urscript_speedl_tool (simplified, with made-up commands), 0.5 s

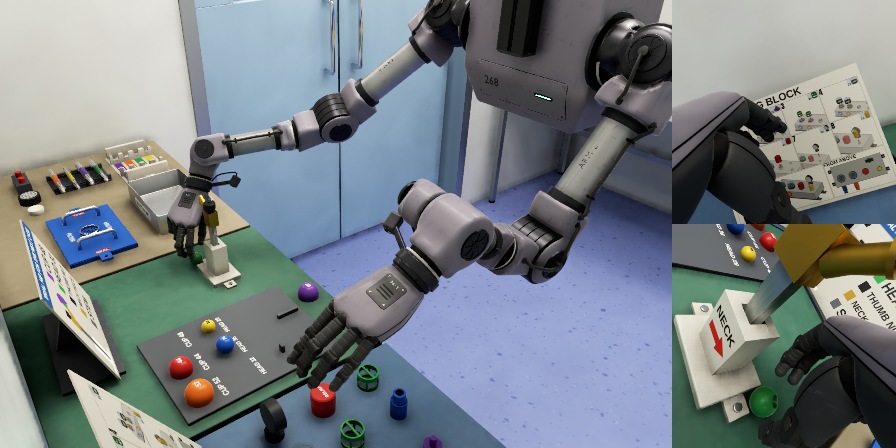R -351 770 1196, -8 100 1, -29 -1 -96, 46, tips 15 16 125, 23 77 125, 5 78 125, -11 40 66, -27 38 59. L -11 533 578, -40 92 2, 68 28 67, 96, tips 15 12 123, 26 -105 124, 5 -106 125, -16 -106 122, -40 -102 103. Base. Camera 819, -1 51 86, 100 1 0

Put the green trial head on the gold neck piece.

right: speedl(in_tool([0.006, 0.003, 0.050, 0.00, 0.00, 0.00]), a=5)
right: rq_move(160)
right: set_thumb([0.000, 0.004, 0.001])
right: set_index([-0.001, -0.006, 0.001])
right: set_middle([0.000, -0.005, 0.001])
right: set_ring([0.000, 0.000, 0.001])
right: set_little([0.000, 0.000, 0.003])
left: speedl(in_tool([0.000, 0.000, 0.000, 0.00, 0.00, 0.00]), a=5)
left: rq_move(0)
left: set_thumb([0.000, 0.000, 0.000])
left: set_index([0.000, 0.000, 0.000])
left: set_middle([0.000, 0.000, 0.000])
left: set_ring([0.000, 0.000, 0.000])
left: set_little([0.000, 0.000, 0.000])
set_base([0.000, 0.000, 0.000])
